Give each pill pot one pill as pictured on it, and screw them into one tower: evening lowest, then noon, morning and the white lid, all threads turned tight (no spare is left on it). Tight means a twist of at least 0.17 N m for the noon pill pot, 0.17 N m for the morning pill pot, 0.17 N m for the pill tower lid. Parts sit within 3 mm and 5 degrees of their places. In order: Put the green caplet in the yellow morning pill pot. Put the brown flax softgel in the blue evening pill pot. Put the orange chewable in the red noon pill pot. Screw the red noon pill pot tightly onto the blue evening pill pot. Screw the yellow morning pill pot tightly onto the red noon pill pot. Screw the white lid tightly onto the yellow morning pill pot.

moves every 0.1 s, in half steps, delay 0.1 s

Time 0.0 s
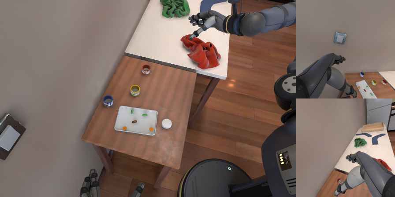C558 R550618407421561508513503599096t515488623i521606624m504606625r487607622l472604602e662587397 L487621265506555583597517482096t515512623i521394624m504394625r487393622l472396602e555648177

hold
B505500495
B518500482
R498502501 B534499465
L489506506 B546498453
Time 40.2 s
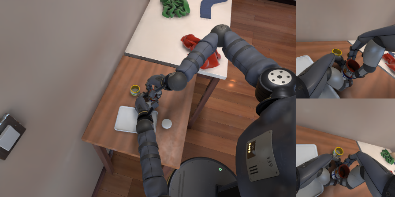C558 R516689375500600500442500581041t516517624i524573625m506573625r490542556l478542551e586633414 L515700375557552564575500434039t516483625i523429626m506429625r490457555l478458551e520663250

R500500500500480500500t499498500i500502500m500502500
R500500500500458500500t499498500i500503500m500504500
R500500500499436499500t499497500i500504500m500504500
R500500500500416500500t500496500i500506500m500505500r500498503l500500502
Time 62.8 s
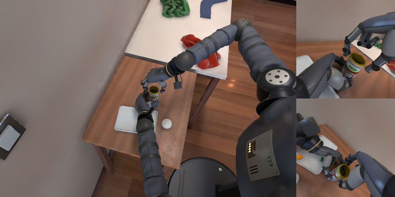C558 R516683375501600500400501496054t515512624i524581626m506581626r490542562l478540555e608627418 L515701375557552564575500433039t516484624i524430625m507430625r490457555l478458551e521663250

R497498500499420501500r500498503l501499504
R497498500499422501500r500500502
R500498500499422501500r500500502
R500498500499420501500l500500501e470504500
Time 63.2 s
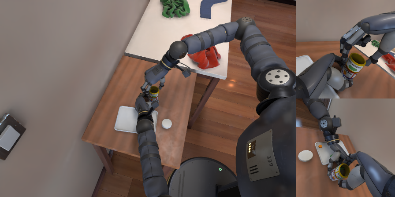C558 R516682375501600500418501442054t515512624i524581626m506582626r490540565l479539559e608627418 L515701375557552564575500434039t516484624i524430625m507430625r490457555l478458551e521663250

R500500500500414500500
R499500499500404500500 Lt504461488
R500500497500396500500
R501500499500394500500
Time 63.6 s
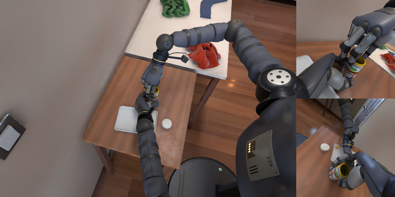C558 R516683375500600500474500404054t515512624i524581626m506582626r490540566l478539560e595630417 L515701375557552564575500434039t516484624i524430625m507430625r490457555l478458551e520663250

R501498499500392500500
R501500499500392500500e407514468
R500500500500398500500
R500500500501420499500
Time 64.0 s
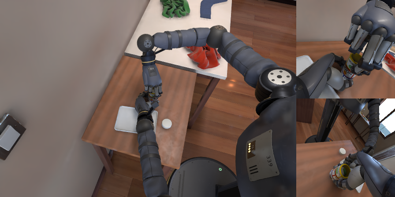C558 R516682375500600499541499409054t515512624i524581626m506582626r490540566l478539560e581633413 L515701375557552564575500434039t516484624i524430625m507430625r490457555l478458551e520663250

R500500500503446500500
R500500500503472500500
hold
hold
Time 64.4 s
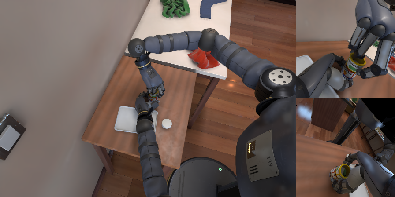C558 R516682375500600500569500428054t515512624i524581626m506582626r490540566l478539560e571634408 L515701375557552564575500434039t516484624i524430625m507430625r490457555l478458551e520663250

R501500501500504500500t500505500i500495500m500495500
hold
Rt500505500i500495500m500495500
R500500500500502500500t500504500i500495500m500495500
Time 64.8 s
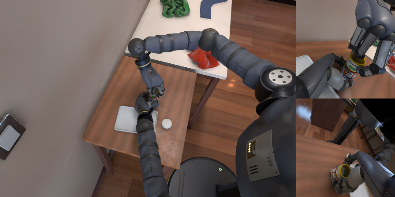C558 R516682375500600500568500427045t515517624i524576626m506577626r490540566l478539560e572634408 L515701375557552564575500433039t516484624i524430625m507430625r490457555l478458551e520663250

R499500499500506500500t500504500i500494500m500494500
R499500499500512500500t500502499i500498499m500498499
R500500500500532500500t501509498i499497499m500496498r500500498l501501498e523492513
R501500501501558501500t502516497i499494499m500493498r500500497
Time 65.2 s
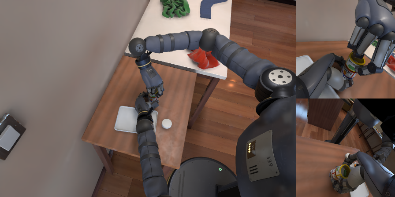C558 R516682375500600500559500419042t515518624i524574625m506575625r490540565l479539559e574634409 L515701375557551564575500433039t517484624i524430625m507430625r490457555l478458551e520663250

R500500500501582501500t502517497i499492499m500492498r500500497l501500497
R500500500500600500500t501517497i499491498m500491497r500500497l501500497
R500500500500608500500i499490498m499490497r500500497
R500500500499610501500r500500497l500500498e596472526
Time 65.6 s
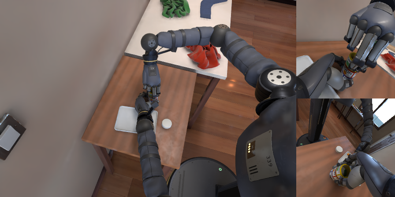C558 R516683375501600501504501400040t515520624i524574625m507575625r490540562l479539556e585633414 L515701375557552564575500433039t517484624i524430625m507430625r490457555l478458551e520663250

R500500500500608503500r500500497l500500498
R500500500500606503500
R500500500499596501500t502517497m500491498r500501497l500501498
R499500499499584501500
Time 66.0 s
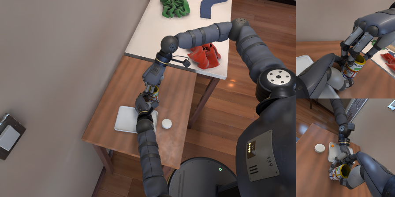C558 R516683375501600501427501432040t515519624i524574625m506575625r490540558l479540553e606626418 L515701375557552564575500433039t518484624i524430625m507430625r490457555l478458551e520663250

R499500499500580500500
R500500500500580500500t501517497i499492499r500501499l500501499
R499500501499578501500
R499500501499580501500
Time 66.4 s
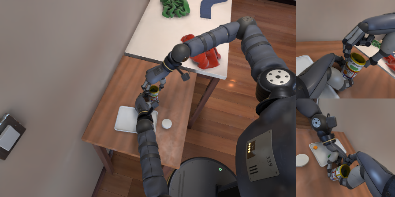C558 R516683375501600500402501482040t515519624i524573625m506574625r490541557l478541552e610626419 L515701375557552564575500433039t517484624i524430625m507430625r490457555l478458551e520663250

R497500500500588500500r499501499l500501499
R497500500501596501500 Lt501462488m499517493
R497500500501604501500
R499500501501604501500
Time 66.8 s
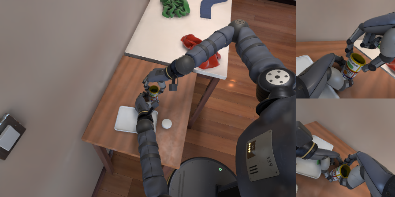C558 R516683375500600499413501549040t515519624i524573625m506574625r489542556l478542551e599631417 L515701375557552564575500433039t516484624i524430625m507430625r490457555l478458551e520663250

R499500501503584500500
R499500501501558499500
R499498501501532499500
hold
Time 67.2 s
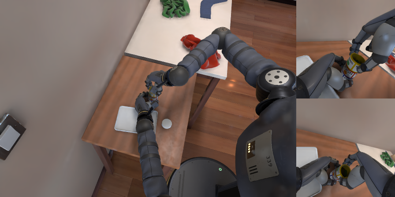C558 R516683375500600500443500582040t515519624i524573625m506574625r489542556l478542551e586637414 L515701375557552564575500433039t516484624i524430625m507429625r490457555l478458551e520663250

hold
R501500501
Rt501514498i499494499m500494499r500501500
R500500500500496500500t500505500i500498500m500498500r500501500
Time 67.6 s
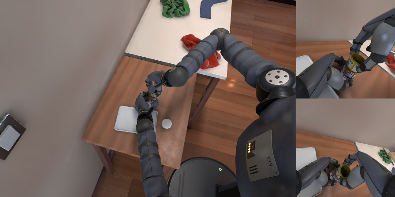C558 R516683375500600500444500583040t515518624i524573625m506574625r489542556l478542551e586637413 L515701375557552564575500433039t516484624i524430625m507429625r490457555l478458551e520663250

R500500500500494500500t500499500i500501500m500501500r500499500
R500500500500490500500t500498500i500502500m500502500r500499500
R500500500500480500500t500498500i500504500m500504500
R500500500500458500500t500497500i500505500m500505500e537474513
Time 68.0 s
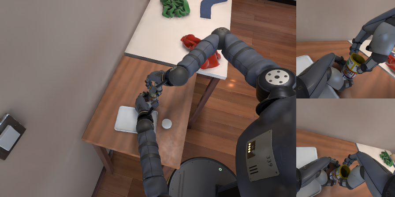C558 R516683375500600500437500578046t516515625i524575626m506576626r490542556l478542551e588636414 L515701375557552564575500433039t516484624i524430625m507429625r490457555l478458551e520663250

R500500500500436500500t499496500i500506500m500505500r500499502l501498503
R501500499500414500500r500499506l501497505
R501500499500402500500t500499500l500499503 Lt504462489m498518494
R501498499499402501500l501499505
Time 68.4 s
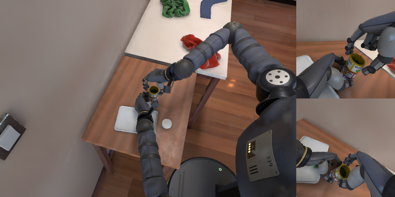C558 R516683375501600501405501531055t515512625i524581626m506581626r490541561l478540555e603629418 L515701375557552564575500433039t516484624i524430625m507429625r490457555l478458551e520663250

R501500499497408500500t500501500r500500502
R500500500499414501500r500500502l501499504
R499498501499418501500r500500502
R497498500499420501500r500500502
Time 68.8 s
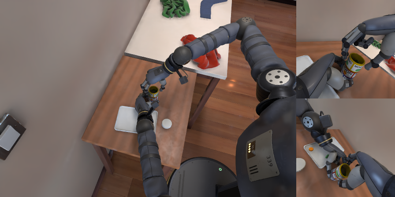C558 R516683375501600501405501467054t515512625i524581626m506581626r490541564l479539559e610626418 L515701375557552564575500434039t517484624i524430625m506430625r490457555l478458551e520663250

R499498499499418501500r500500502
R499498499499418501500
R500500500500414500500
R501500499500404500500e436516493
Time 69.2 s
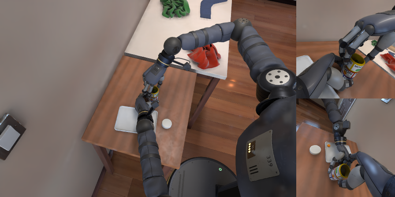C558 R516683375500600501441501419054t515512625i524581626m506581626r490541566l479539560e603629418 L515701375557552564575500434039t517484624i524430625m506430625r490457555l478458551e520663250

R501500499500396500500
R499500499500392500500 Lt502462489i497521493
R500500497499392499500
R501500499500392500500
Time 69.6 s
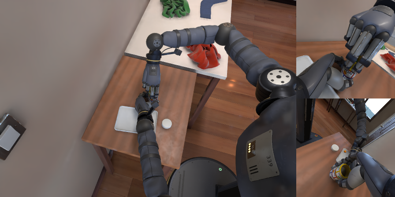C558 R516683375500600499514499401054t515512625i524581626m506581626r490541566l479539560e585633414 L515701375557552564575500434039t516484625i524430625m506430625r490457555l478458551e520663250

R500500500501400499500
R500500500501422499500e438500473
R500500500503448500500
R501500501503474500500
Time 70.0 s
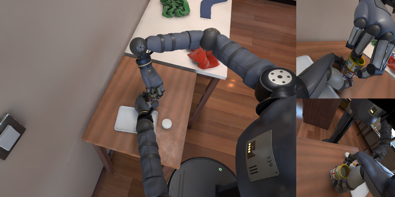C558 R516683375500600499566500425054t515512625i524581626m506581626r490541566l479539560e572634408 L515700375557552564575500433039t516484625i524430625m506430625r490457555l478458551e520663250

hold
hold
Lt501461488m500517494
R500500500500502500500t500505500i500495500m500495500
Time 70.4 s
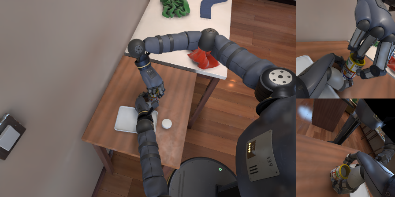C558 R516683375500600500569500428054t515512625i524581626m506581626r490541566l479539560e571634408 L515701375557552564575500433039t516484625i524430625m506430625r490457555l478458551e520663250

hold
R500500500500504500500i500495500m500494500
Rt500504500i500494500m500494500
R500500500500502500500t500504500i500494500m500497500
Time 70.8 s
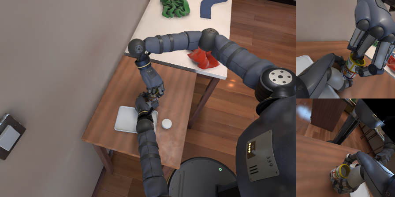C558 R516683375500600500568500426043t515517625i524575626m506575626r490541566l479539560e572634408 L515701375557552564575500434039t515484624i524430625m506430625r490457555l478458551e520663250

R500500500500504500500t500501499i499498499m500498499
R500500500500514500500t501514497i499494498m500493497r500500499l500501499
R499500501500538500500t502526494i498488497m500487496r500500497l501500497
R499500501500564500500t503532491i498485497m499484495l501500497
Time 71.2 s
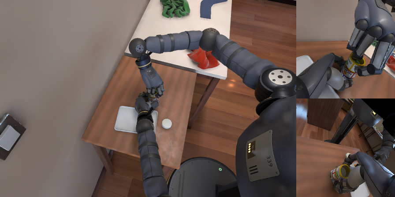C558 R516683375501600500557500418040t515519624i524573625m506574625r490541564l479539558e574634409 L515700375557552564575500433039t515484624i524430625m506430625r490457555l478458551e520663250

R500500500501586501500i498485497r500500497l501500497
R500500500501600501500i498483496m500483495r500500497l501500497e586482533
R500500500499608501500
R500500500499608501500r500500497l500500498
